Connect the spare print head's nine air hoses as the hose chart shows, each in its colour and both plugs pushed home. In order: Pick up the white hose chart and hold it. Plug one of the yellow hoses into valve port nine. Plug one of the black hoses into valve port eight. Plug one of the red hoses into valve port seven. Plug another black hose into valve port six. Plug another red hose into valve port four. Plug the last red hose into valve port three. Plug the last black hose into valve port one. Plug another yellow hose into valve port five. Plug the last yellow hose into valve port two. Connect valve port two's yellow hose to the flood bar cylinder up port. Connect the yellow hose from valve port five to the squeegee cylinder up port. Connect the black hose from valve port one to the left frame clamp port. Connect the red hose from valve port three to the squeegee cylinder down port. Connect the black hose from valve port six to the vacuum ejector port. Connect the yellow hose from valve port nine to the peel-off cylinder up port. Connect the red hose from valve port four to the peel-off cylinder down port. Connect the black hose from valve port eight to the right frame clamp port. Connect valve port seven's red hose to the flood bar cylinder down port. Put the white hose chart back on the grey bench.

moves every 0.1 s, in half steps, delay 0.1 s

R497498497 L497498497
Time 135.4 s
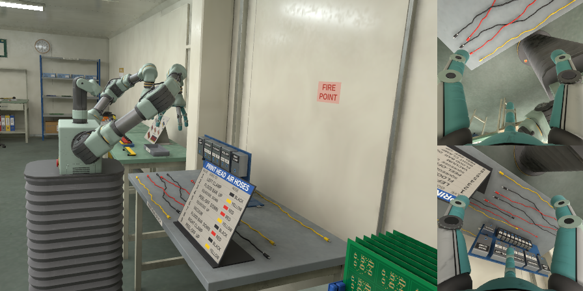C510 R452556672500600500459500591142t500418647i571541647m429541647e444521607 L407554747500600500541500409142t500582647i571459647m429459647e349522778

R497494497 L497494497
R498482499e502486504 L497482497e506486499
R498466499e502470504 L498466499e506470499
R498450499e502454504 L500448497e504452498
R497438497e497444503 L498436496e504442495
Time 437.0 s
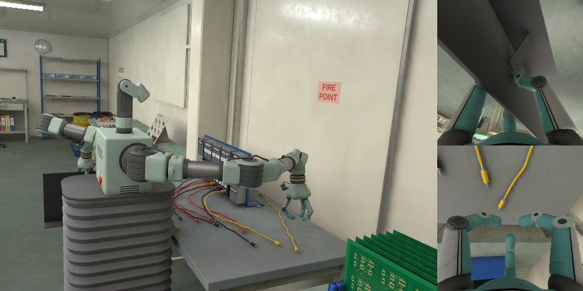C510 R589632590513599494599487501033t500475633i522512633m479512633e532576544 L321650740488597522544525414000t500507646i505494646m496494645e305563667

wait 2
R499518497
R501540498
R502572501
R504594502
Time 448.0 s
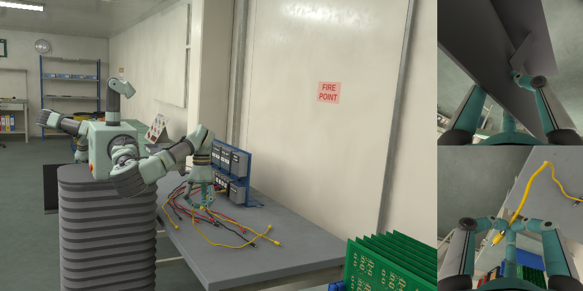C510 R491608543504599489592500538002t500488632i506506632m496505633e439576509 L297650789488597522543525414000t500507646i505494646m496494645e281563717

B497569498
B497568498
B497565498
B497562498
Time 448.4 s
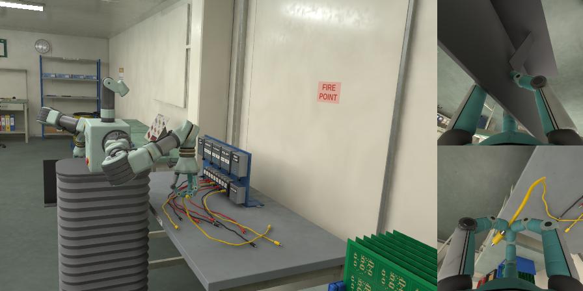C510 R477607570504599489593500538002t500488632i506506632m496505633e425576535 L284650817488597522543525413000t500507646i505494646m496494645e268563744

B497559498
B497555498
B498550498
B498544499
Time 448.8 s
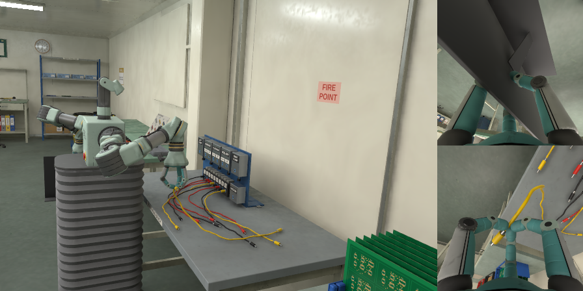C510 R464607592504599489593500537002t500488632i506506632m496505633e412576558 L273650840488597523542525413000t500507646i505494646m496494645e256563768

B498537499
B498531499
B499524499
B500516499
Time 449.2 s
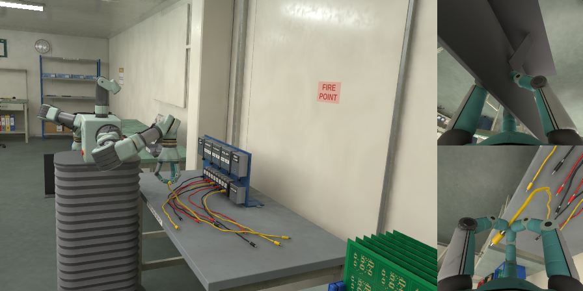C510 R456607607504599489593500537002t500488632i506506632m496505633e404576573 L266650856488597522542525413000t500507646i505494646m496494645e249562783

B500508500
hold
hold
hold
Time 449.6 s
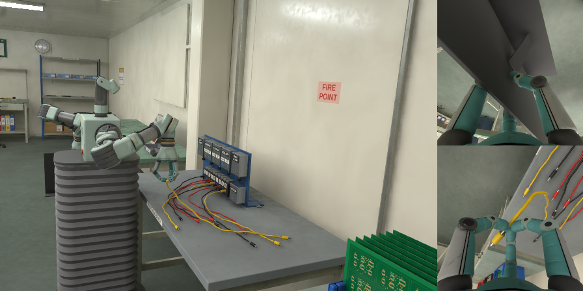C510 R455607611504599489593500537002t500488632i506506632m496505633e402576577 L264650860488597523542525413000t500507646i505494646m496494645e247562787

hold
hold
hold
hold
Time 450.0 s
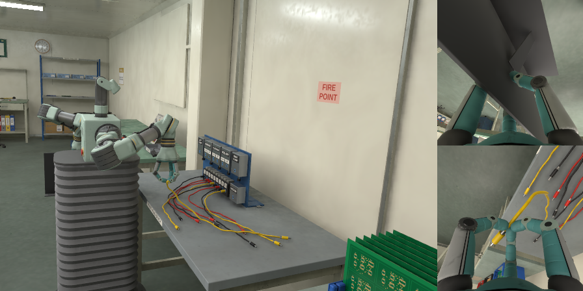C510 R455608611504599489593500537002t500488632i506506632m496505633e402576577 L264650859488597523542525413000t500507646i505494646m496494645e247563787

hold
hold
hold
hold
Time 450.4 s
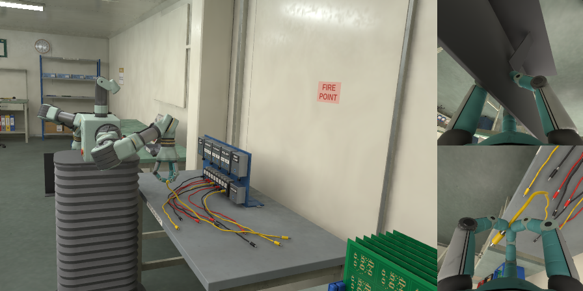C510 R455608611504599489593500537002t500488632i506506632m496505633e402576577 L264650859488597523542525413000t500507646i505494646m496494645e247563787

hold
R504504519500494500500
R510510546500486500500
R518516578502476501500
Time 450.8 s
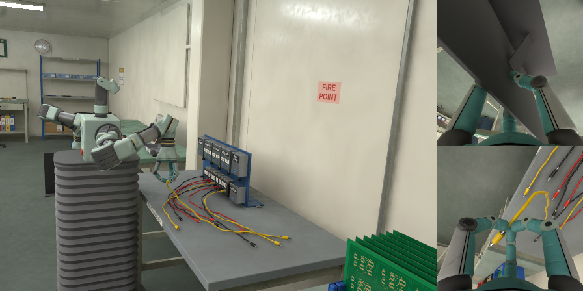C510 R455608611504599489593500537002t500488632i506506632m496505633e402576577 L264650859488597523542525413000t500507646i505494646m496494645e247563787

R523520602502470501500
R525524616502464501500
R524526624502462501500
R523526626502462501500
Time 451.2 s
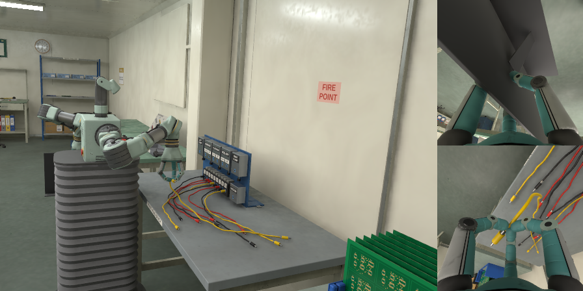C510 R458611627506599490586500552002t500488632i506506632m496505633e414574581 L264650859488597523542525413000t500507646i505494646m496494645e247563787

R523526626502462501500
R520526627504462502500
R516526627504460502500
R511526628504460502500
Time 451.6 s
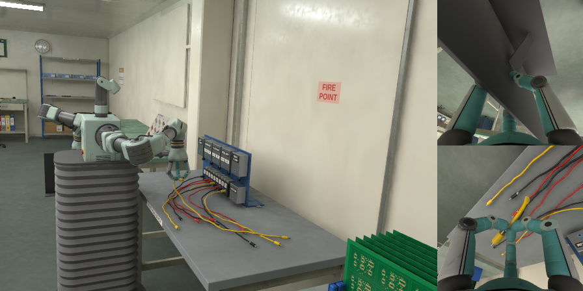C510 R462616650507599491572501570002t500488632i506506632m496505633e432572591 L264650859488597523542525413000t500507646i505494646m496494645e247563787

R509526629502460501500
R504526629502462501500
R501526627502462501500
R498526628504462502500
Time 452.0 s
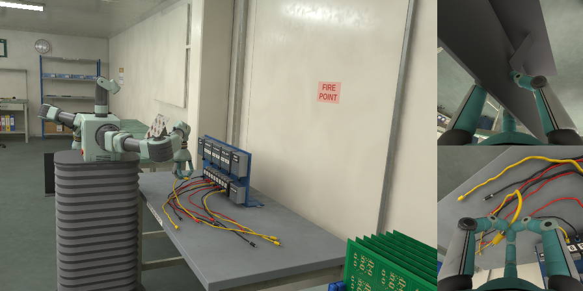C510 R464621675508600494551501586002t500488632i506506632m495505633e453573612 L265650859488597523542525413000t500507646i505494646m496494645e247563787

R496526627504462502500
R494526627504460502500
R492524626502460501500m511492490
R492524628502460501500
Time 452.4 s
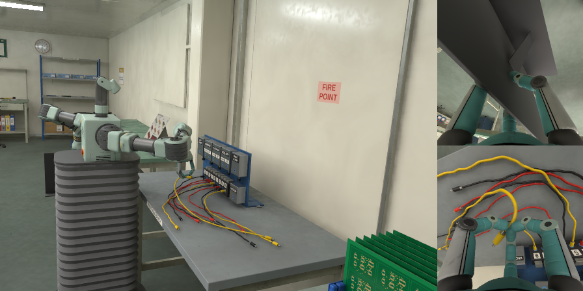C510 R464626695508600496532501595002t500488632i506506632m495505633e462576628 L265650859488597522542525413000t500507646i505494646m496494645e247563787

R492524628502462501500
R492526628502462501500e525540631
R492526628502462501500
R492526628502462501500
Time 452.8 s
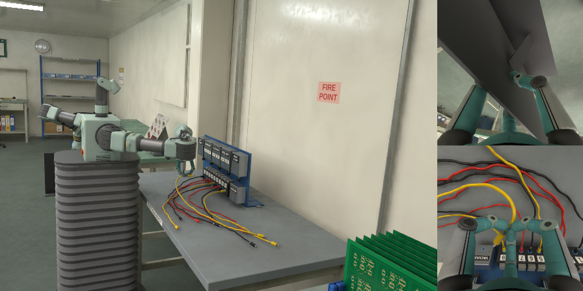C510 R462631721507600498507501600002t500488632i506506632m495505633e469582655 L265650860488597522542525413000t500507646i505494646m496494645e247562787

R494526627502462501500
R492526626502462501500e490544627
R492524626502460501500e481546627
R492524628502460501500e472546628
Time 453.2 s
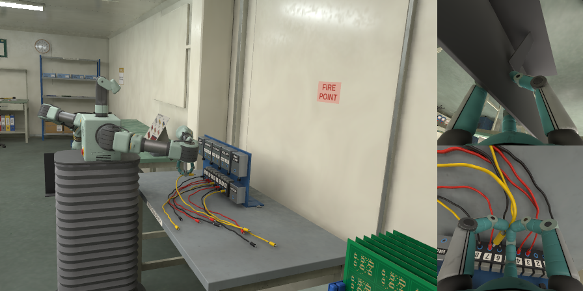C510 R462635741507600500487501599002t500488632i506506632m495505633e469587672 L265650860488597523542525413000t500507646i505494646m496494645e247562787

R494524627502462501500e464542626
R498526624502464501500t500508495e455544622
R503528617502466501500
R514530598503472499500
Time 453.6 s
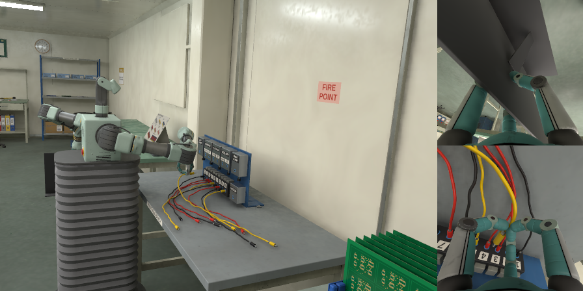C510 R461641766505600501462501592002t500488632i506506632m495505633e461596698 L265650860488597523542525413000t500507646i505494646m496494645e247562787

R523534576503480499500
R538538552503488499500
R547540536
R550538524
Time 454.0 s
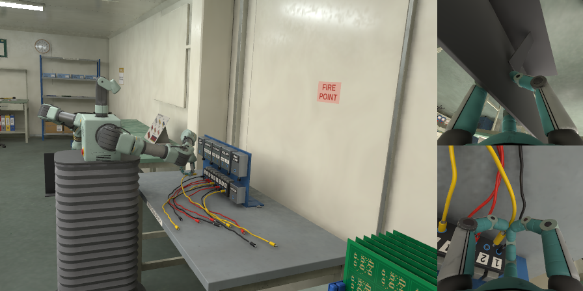C510 R464646779504600502451500587002t500488632i506506632m495505633e456600708 L265650860488597522542525413000t500507646i505494646m496494645e247562787

R545532518
R531520509
Ri491492492
hold
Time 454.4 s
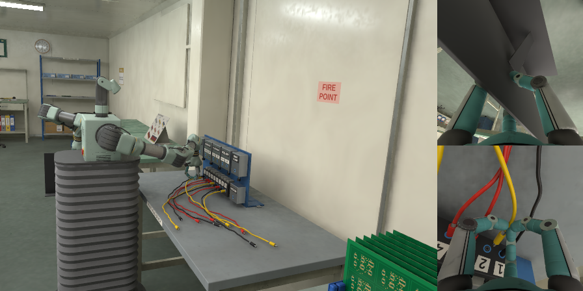C510 R471652783504600502451500587002t500488632i506506632m495505633e452602714 L265650859488597523542525413000t500507646i505494646m496494645e247562787

R502498496501500498500
hold
R500498496
hold
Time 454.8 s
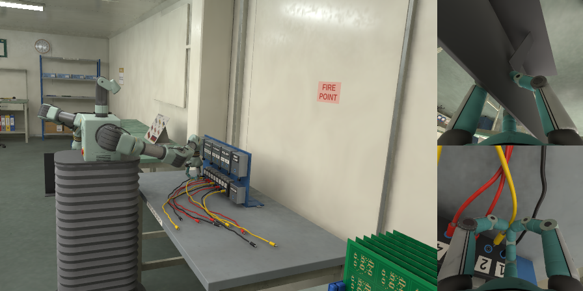C510 R472653783505600503451500587002t500488632i506506632m495504633e451603714 L264650859488597523542525413000t500507646i505494646m496494645e247562787

R502496496500504500500
R507494499499508502500
R511492500499510502500
R513490501499512502500
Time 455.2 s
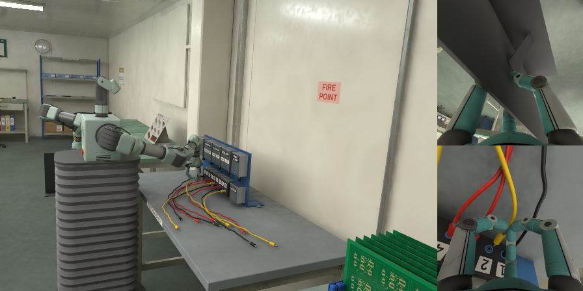C510 R473653783505600502452500588002t500488632i506506632m495504633e451602714 L265650859488597523542525413000t500507646i505494646m496494645e247562787

R513492501499510502500
R513494501
R510498502
R508500501
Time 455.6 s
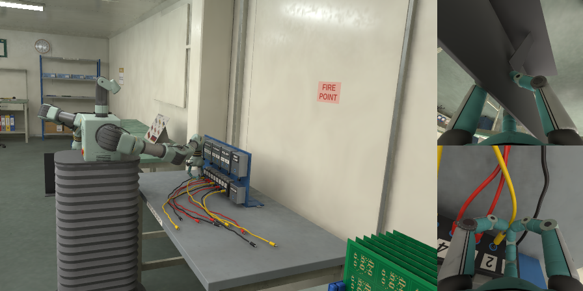C510 R475652784503600501457500590002t500488632i506506632m495504633e450600717 L265650859488597523542525413000t500507646i505494646m496494645e247562787

R508500501
R508500501
R508500501
R508498501
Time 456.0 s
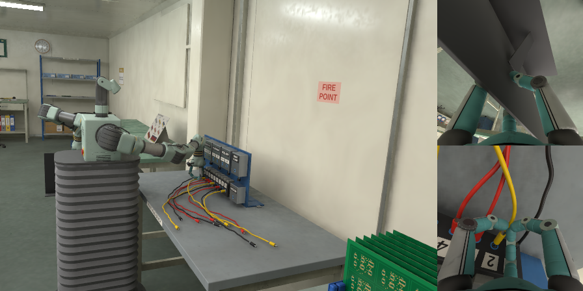C510 R477653785503600501457500590002t500488632i506506632m495504633e449599718 L265650859488597523542525413000t500507646i505494646m496494645e247562787

R508496501
R509494500t500507496i492493493m510493492
R510494498t500508495i491492491m511492490
hold
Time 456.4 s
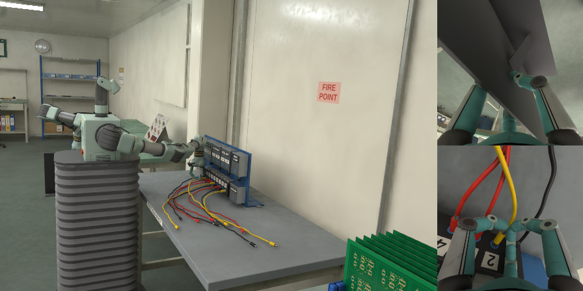C510 R478653786503600501457500590002t500488632i506506632m495504633e448598720 L264650859488597523542525413000t500507646i505494646m496494645e247562787

hold
R503496497i491492492
hold
hold
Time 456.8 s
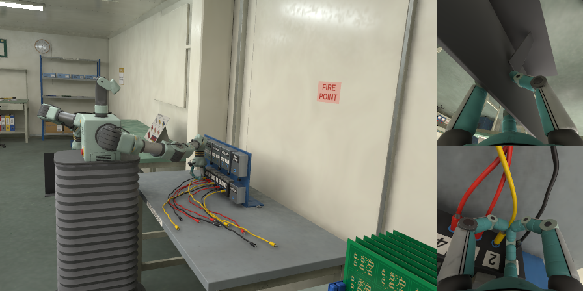C510 R478653786503600501457500590002t500488632i506506632m495504633e448598721 L265650859488597523542525413000t500507646i505494646m496494645e247562787

R503496497505502489500t500510493i488491489m513491487
R503496497510502478500t500515489i482487481m519487479
R504498495514500469500t500518487i479486478m522486476
R504496495516500468500
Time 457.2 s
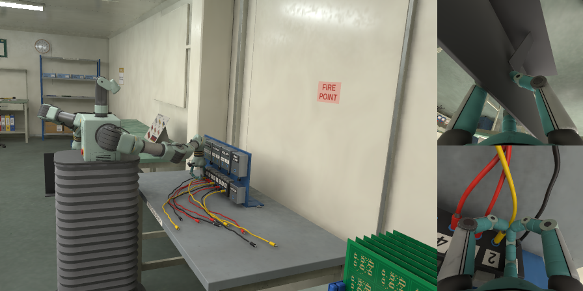C510 R478653787508600503458501591001t500488632i506506632m496504633e449600718 L264650860488597522542525413000t500507646i505494646m496494645e247562787

R504496495516500468500m522486476
R504496495516500468500i479486477m522485475
R506498496515500467500
R506498496514500469500
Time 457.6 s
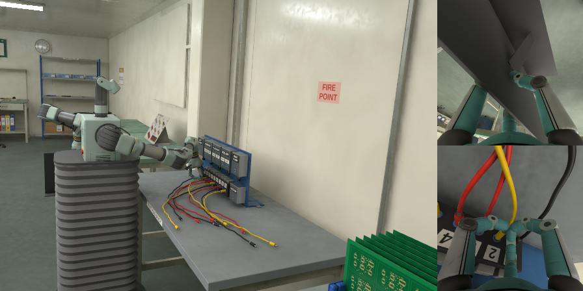C510 R479652787529595514457500590001t500489632i506506632m496504633e453607708 L264650859488597523542525413000t500507646i505494646m496494645e247562787

R508498497510502478500
R512496499
R516496498
R518496499
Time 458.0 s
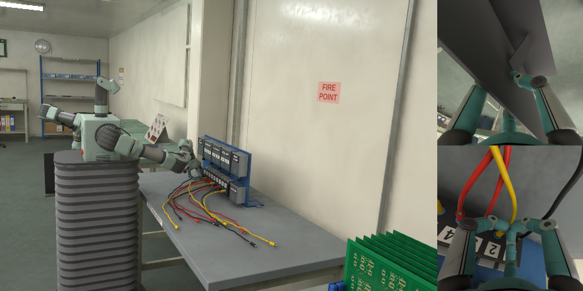C510 R479653787539590518458500591001t500489632i506506632m496504633e453609706 L264650859488597523542525413000t500507646i505494646m496494645e247562787

R520494500501500498500
R520494500
R522494501
R524496500
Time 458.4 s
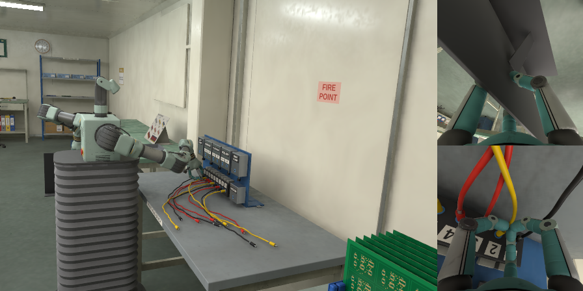C510 R480653787539590518457500591001t500489632i506506632m496504633e453609707 L264650859488597523542525413000t500507646i505494646m496494645e247562787

hold
hold
hold
hold
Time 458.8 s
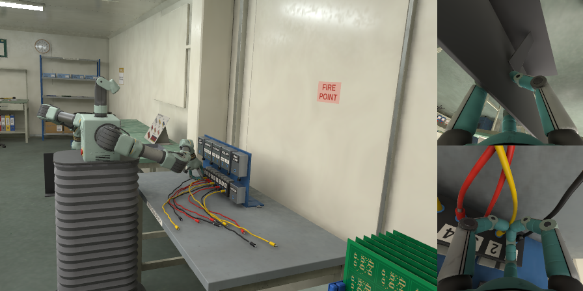C510 R481653788539590519457500590001t500489631i506506632m496504633e453609707 L264650859488597523542525413000t500507646i505494646m496494645e247562787

R511496496i479486478m522486476
R504496495t500511492i486490485m515490484
R502498496t500500497i500497495m500498494
Rt500492501i510503500m488505499
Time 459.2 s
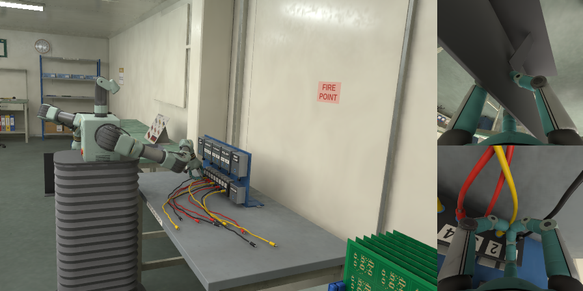C510 R480653787540590518458500591002t500488631i506506632m495505632e453609707 L264650859488597523542525413000t500507646i505494646m496494645e247562787

Rt500491502i512504501m486506500
Rt500491502i512506503m486506502
Rt500493502i509505502m494503502
R501496494i507504502m499501501
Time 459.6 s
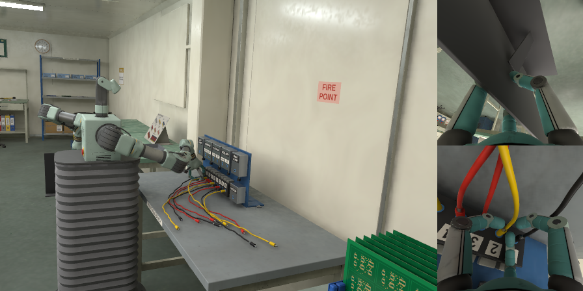C510 R481653788540590518458500591023t500481632i517509632m482510632e453609707 L265650860488597522542525413000t500507646i505494646m496494645e247562787

hold
Ri503501501
R497488492t500497502i501501500
R488472488i499500500
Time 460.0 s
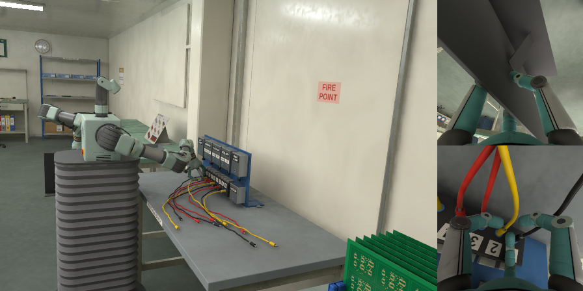C510 R481652788540590518458500591028t500479632i521511633m482510633e453609707 L264650859488597523542525413000t500507646i505494646m496494645e247562787

R475454482499500502500t500492502i504503500m496502500
R458442477498500505500t500495500
R441436465494500513500t500499499i502501500
R425434452491502520500i499499500
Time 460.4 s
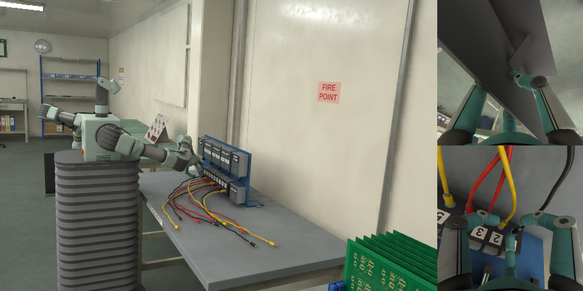C510 R476645785539591517458500591037t500473634i524514633m479512633e455606706 L265650859488597523542525413000t500507646i505494646m496494645e247562787

R431438428492510523500t500502499i498499499
R455450404493520521500
R487466381494528515500i499500500
R514480370495534511500e541460407
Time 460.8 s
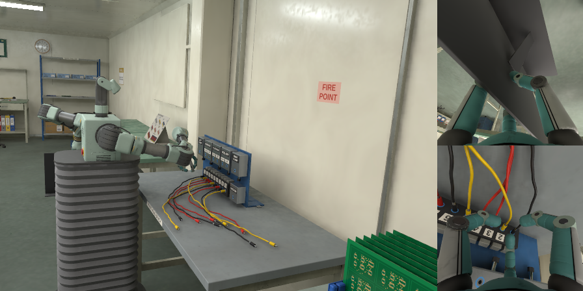C510 R466636773529595512464499593035t500475633i523513632m478512633e460598700 L264650860488597522542525413000t500507646i505494646m496494645e247562787

R529490366496538509500
R537496368499540508500
R540496369499540506500
R542494370499538506500e516478389
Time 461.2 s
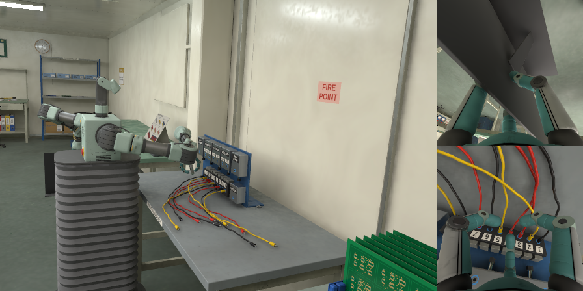C510 R472634748526596504488499599034t500475633i522513633m478512633e468590677 L265650859488597523542525413000t500507646i505494646m496494645e247562787

R544494371498538505500e509482390
R546494372499538506500e502488392
R550494373500540504500
R551494374500540504500
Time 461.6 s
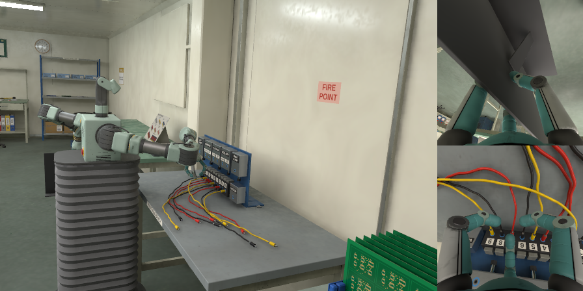C510 R479634726523597498511499599034t500475633i522513633m478512633e469588658 L265650859488597523542525413000t500507646i505494646m496494645e247563787

R553494375500538504500
R553494375500538504500e480494402
R553496375500538504500
R553496375502540505500
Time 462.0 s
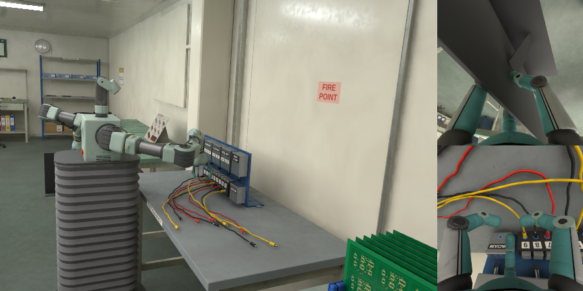C510 R487633708520598494531499595034t500475633i522513633m478512633e467586644 L265650859488597522542525413000t500507646i505494646m496494645e247562787

R553496375502540505500
R553496375502538505500
R553496375501538503500
R554494373503538503500
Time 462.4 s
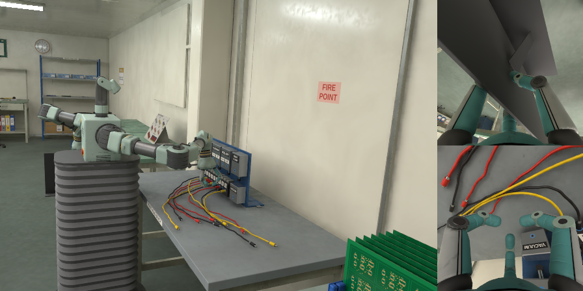C510 R497633686515598491552500585034t500475633i522513633m478512633e462585629 L265650859488597523542525413000t500507646i505494646m496494645e247563787

R556494374503538503500
R556494374503538503500e470502449
R553496375503538503500
R552496377504538502500
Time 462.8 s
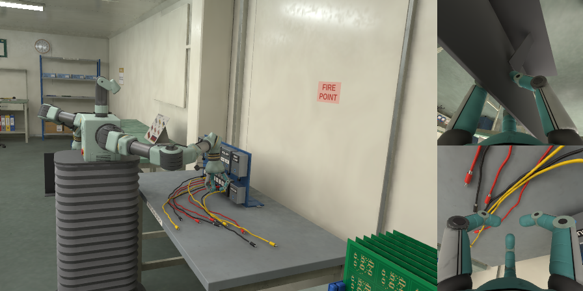C510 R506632665511599490570500571034t500475633i522513633m478512633e457584618 L265650859488597523542525413000t500507646i505494646m496494645e247563787

R548496386502536501500
R541496402502530501500
R530496428502522501500
hold
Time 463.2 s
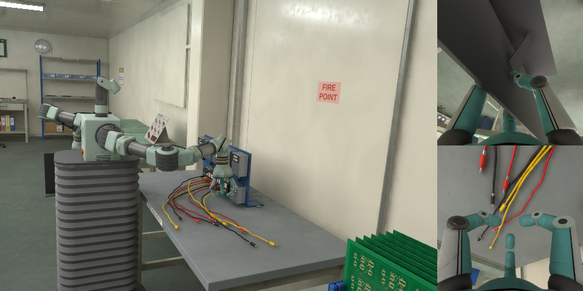C510 R514632647507599490583500555034t500475633i522513633m478512633e453583613 L265650859488597523542525413000t500507646i505494646m496494645e247563787

R505498483
hold
hold
hold
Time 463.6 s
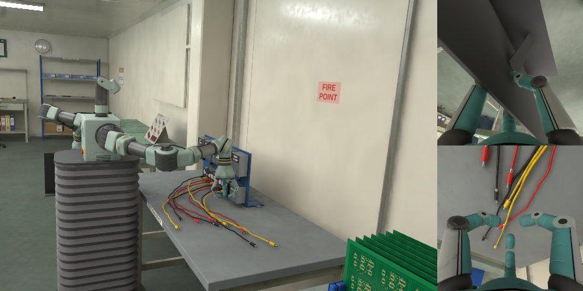C510 R515631644507599490585500553034t500475633i522513633m478512633e453583612 L265650859488597523542525413000t500507646i505494646m496494645e247563787

hold
R503516493504500502500t500499500m499501500
R506538485507500503500
R512566479510500507500
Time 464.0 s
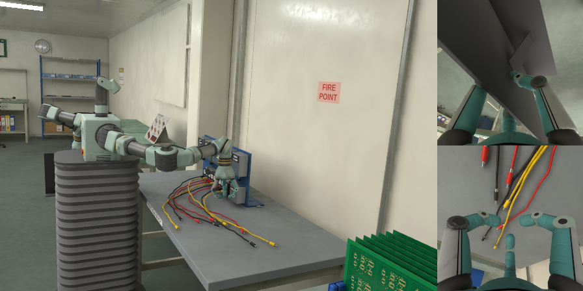C510 R516634643506599491585500553035t500474633i522513633m478513633e453584612 L265650859488597523542525413000t500507646i505494646m496494645e247563787

R514586473514500508500
R513600475514500508500
R511602476510500507500
R505588485
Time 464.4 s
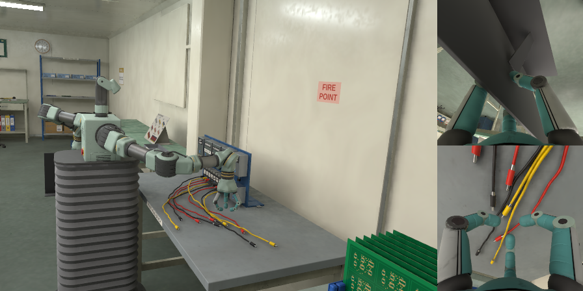C510 R518648640501600498585500553036t500474633i522513633m478513633e453589613 L265650859488597523542525413000t500507646i505494646m496494645e247563787

R501568492
R500550496
R499536497
R499522497
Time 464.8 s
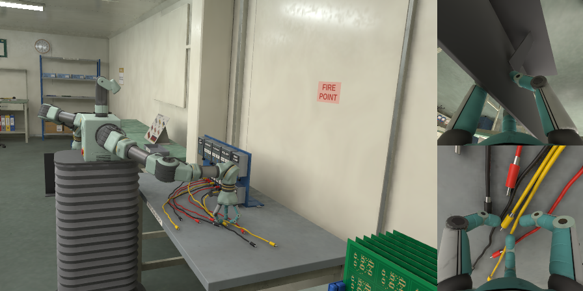C510 R518660639500600499585500553036t500474633i522513633m478513633e453596616 L265650859488597523542525413000t500507646i505494646m496494645e247562787

hold
hold
Rt500504501i496498500m504498500
Rt500505501i495497500m504497500
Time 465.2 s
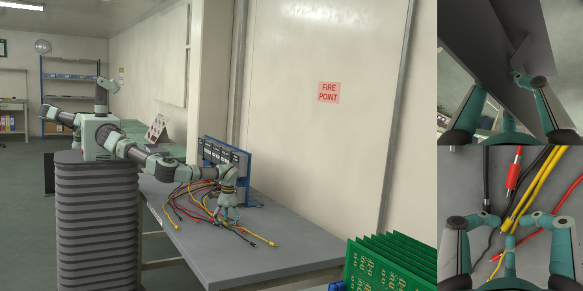C510 R518661639500600499585501553035t500475632i522513633m478513633e453596616 L264650860488597522542525413000t500507646i505494646m496494645e247562787

Rm504497500
R500504496503500499500t500503501i495497500m505497500
Rt500503500i495497500m505498500
Rt500504500i495497500m505498500
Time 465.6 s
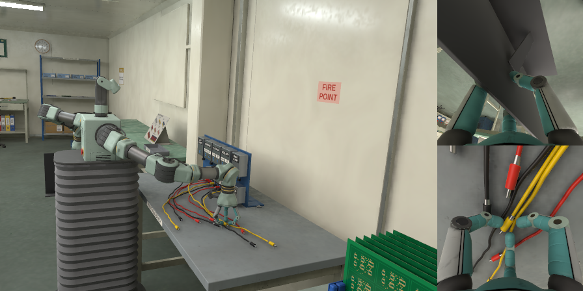C510 R518661639500600499585500553023t500480633i516509633m483510633e453596616 L264650860488597523542525413000t500507646i505494646m496494645e247562787

Rt500504500i495497500m505497500
Rt500504500i495497500m505497500
Rt500502500i495497499m505497499
Rt500499500i499499499m505497499
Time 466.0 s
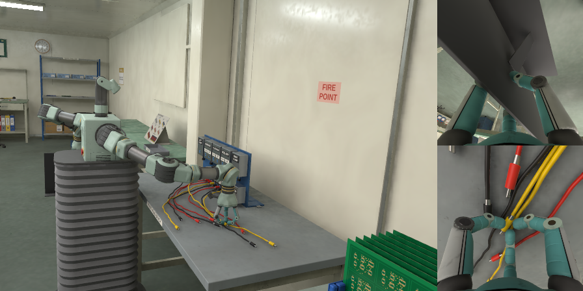C510 R518661639500600500585500553014t500483633i511507634m488507633e453596616 L264650859488597523542525413000t500507646i505494646m496494645e247562787

Rm505497500
Rm504497500
Rm505496500
Rt500501500i499500500m501498499
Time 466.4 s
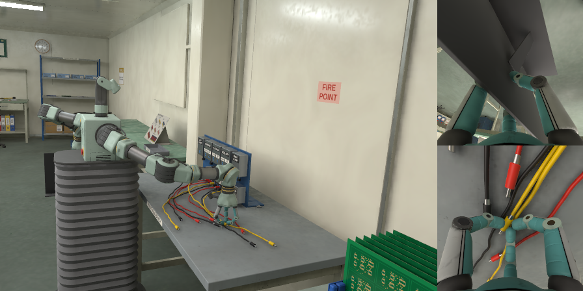C510 R518661639500600500585500553011t500481633i511506633m492506634e453596616 L264650859488597523542525413000t500507646i505494646m496494645e247562787

Rt500505498i496497497m504496496
Rt500508497i492495495m507494493
Rt500509495i491495493m509493491
Rt500509495
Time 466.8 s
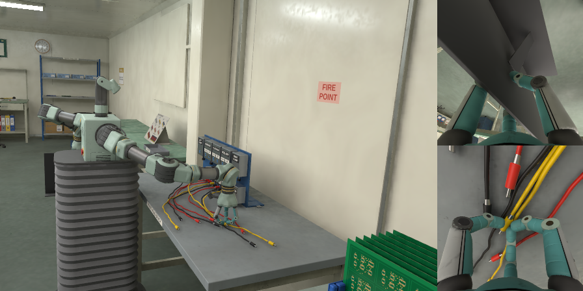C510 R518661639500600500585500553008t500482633i507505631m494506633e453596616 L264650859488597523542525413000t500507646i505494646m496494645e247562787

Ri493495495m508493493
R499496497
R499488497
R499480497
